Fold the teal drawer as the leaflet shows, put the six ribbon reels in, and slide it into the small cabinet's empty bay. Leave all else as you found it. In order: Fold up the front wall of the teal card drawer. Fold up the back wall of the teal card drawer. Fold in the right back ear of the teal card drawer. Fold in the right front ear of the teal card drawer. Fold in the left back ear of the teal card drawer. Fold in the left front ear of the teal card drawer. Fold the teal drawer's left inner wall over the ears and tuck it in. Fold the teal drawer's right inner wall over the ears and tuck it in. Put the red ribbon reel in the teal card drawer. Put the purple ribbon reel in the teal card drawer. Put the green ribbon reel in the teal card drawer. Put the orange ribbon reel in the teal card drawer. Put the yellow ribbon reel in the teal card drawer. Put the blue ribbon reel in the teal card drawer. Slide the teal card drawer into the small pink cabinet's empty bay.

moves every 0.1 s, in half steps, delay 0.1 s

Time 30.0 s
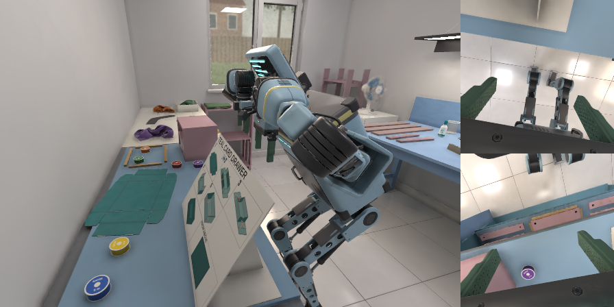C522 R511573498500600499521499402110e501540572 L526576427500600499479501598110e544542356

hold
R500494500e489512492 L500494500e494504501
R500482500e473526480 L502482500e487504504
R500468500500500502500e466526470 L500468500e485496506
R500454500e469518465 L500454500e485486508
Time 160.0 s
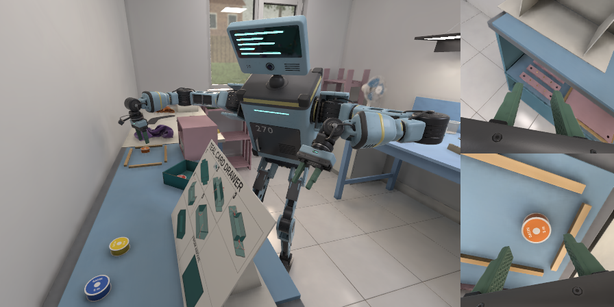C522 R371611557510599510429500570073e428553598 L555595409447570452433500574041e661552431

R500556500
R500548500
R501536502
R500520500
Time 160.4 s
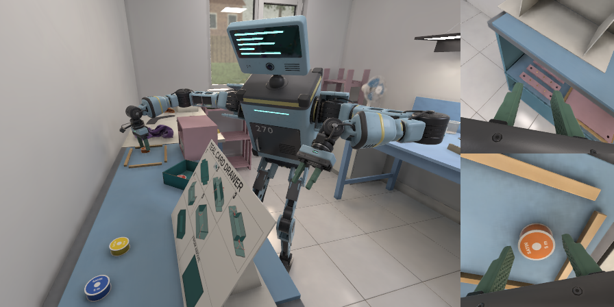C522 R371622557510599510429500570069e427554597 L555595409447570452433500574041e661552431

hold
hold
R500498500499500498479
hold
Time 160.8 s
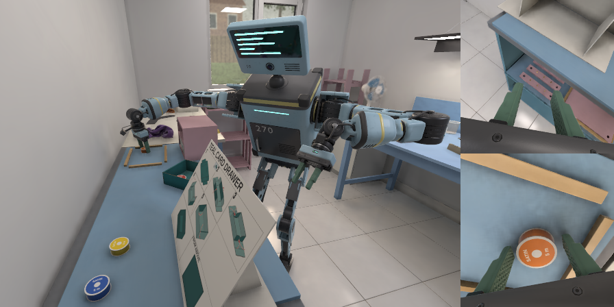C522 R371625557510599510429500570069e427554596 L555595409447570452433500574041e661552431

R500500500
hold
R500498500
R500482500
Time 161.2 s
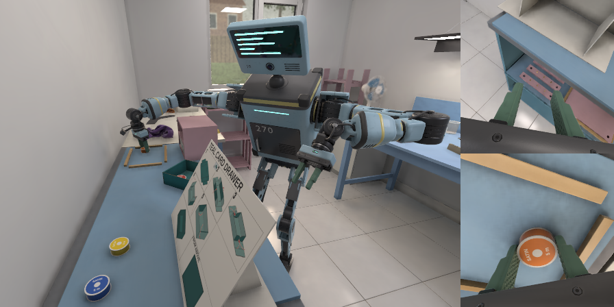C522 R371625557510599510429500570050e427554596 L555595409447570452433500574041e661552431

R503462498500498500497
R521454478500496500497
R539454458501494502497
R554458441501484502500
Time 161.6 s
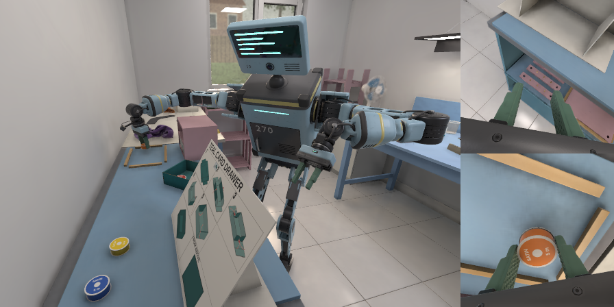C522 R374617554510599510427500569050e427554598 L555595409447570452433500574041e661552431

R561466434500474500500
R563472430499472498500
R565474429499472498500
R565476429500470500500
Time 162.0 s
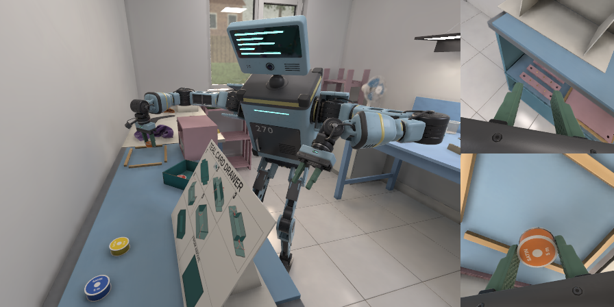C522 R388609539507599511416500554050e427553597 L555595409447570452433500574041e661552431

R564476427502470499500e488480462
R564480427502470499500e488476457
R564482424499472498500e487476453
R566486426499472498500e488478447
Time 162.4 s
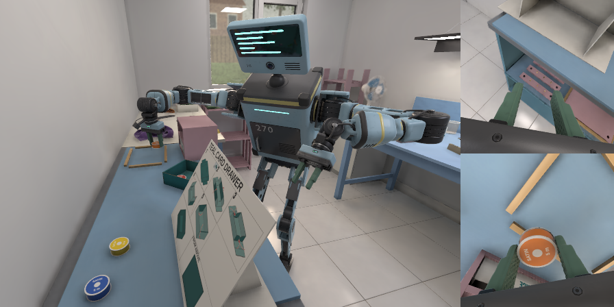C522 R402604522504599514406500533050e424549590 L555595409447570452433500574041e660551431

R566488426500470500500e489476445
R567492428500470500500e490480439
R570496428499472498500e493476437
R571504430499472498500e496478430
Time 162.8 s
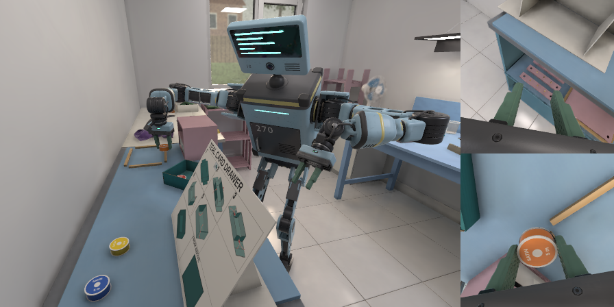C522 R419602504501599514400500508050e421542573 L555595409447570452433500574041e660552431

R572504431500470500500
R576508434500470500500
R574512435499472498500
R571514441499472498500
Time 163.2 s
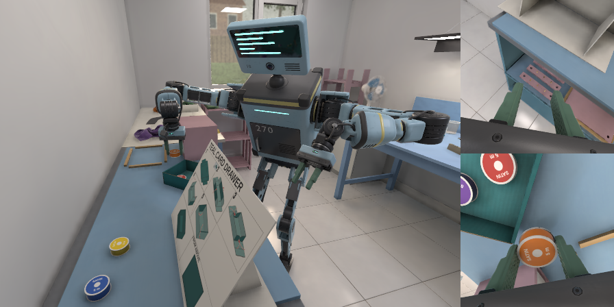C522 R434603490498599514401500489050e421540560 L555595409447570452433500574041e660552431

R566514448500474500500
R551510461500482500500e511490449
R534508475499488498500
R516504489
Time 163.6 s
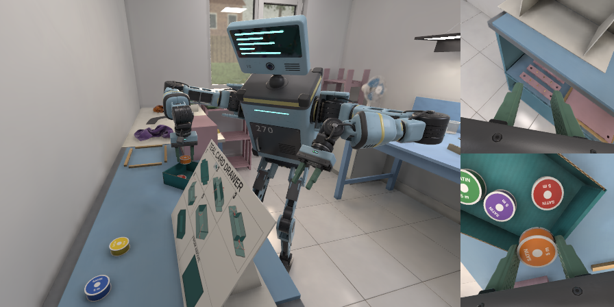C522 R447606480496599514404500472050e424539545 L555595409447570452433500574041e660552431

R505502497
hold
hold
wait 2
R498514501
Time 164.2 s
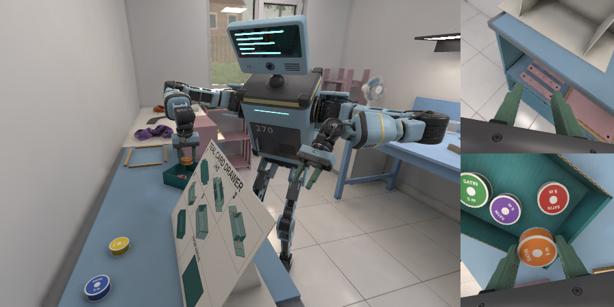C522 R448607479496599513404500471050e424538543 L555595409447570452433500574041e661552431

R499532503
R499548503
R500556500
R500550500
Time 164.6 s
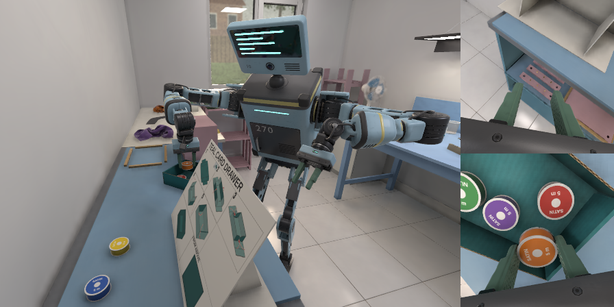C522 R448615479496599513404500471050e424541543 L555595409447570452433500574041e661552431

R500540500
R500532500
R500524500500498500507
R500514500
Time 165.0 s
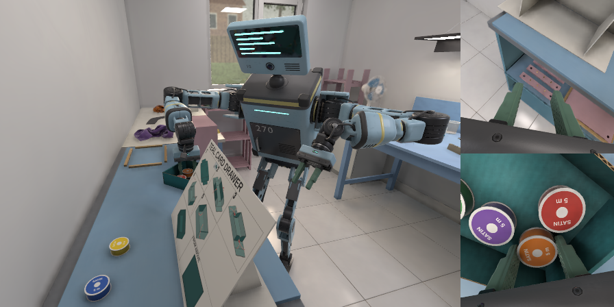C522 R448623479496599514404500470050e424546541 L555595409447570452433500574041e661552431

hold
hold
R500496500
R500478500
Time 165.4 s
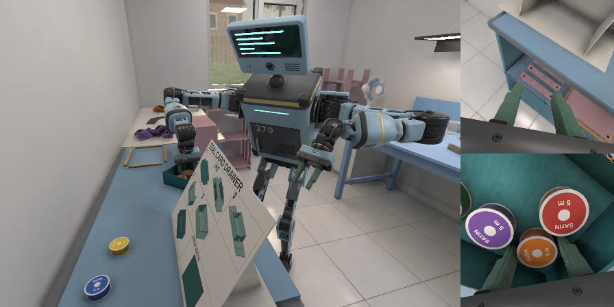C522 R448624479496599514405500470057e424547541 L555595409447570452433500574041e660552431

R498460497498502501500e501476504
R489450474497504499503
R479448449496510498509
R471454437492520498500
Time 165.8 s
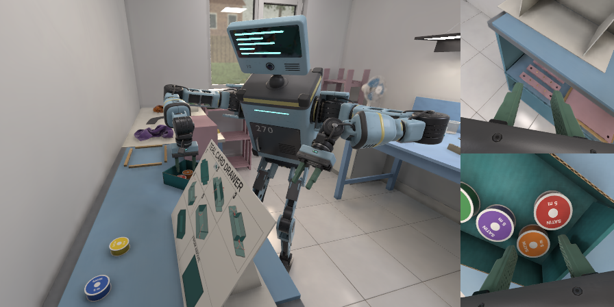C522 R446615475497599512404500472066e424543541 L555595409447570452433500574041e661552431

R464464437487528499506
R454474440486532497500
R445482441484532499506
R442492440484532501500e508498480
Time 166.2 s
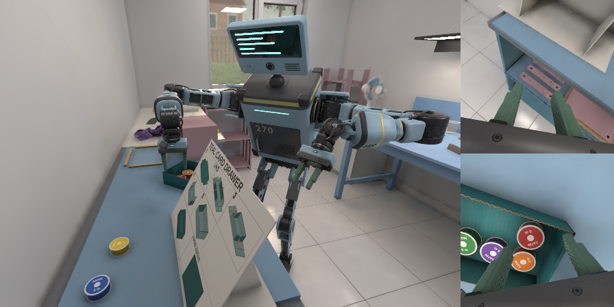C522 R435607460500600502400500496078e426542535 L555595409447570452433500574041e661552431

R440498441484534501500
R439500443484532501500
R439504443485532503500
R439506440483532504500
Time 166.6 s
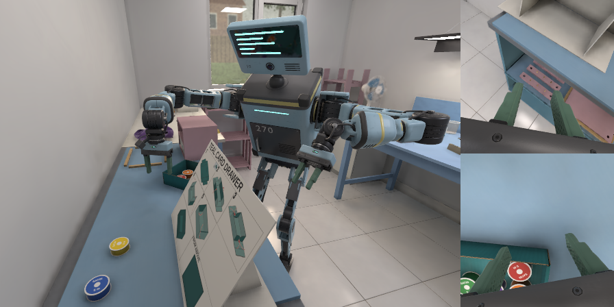C522 R422607447498600490402500522078e428543529 L555595409447570452433500574041e661552431

R439504440485532506500
R439506440486532507500
R442506440486532507500
R453506452489526505500
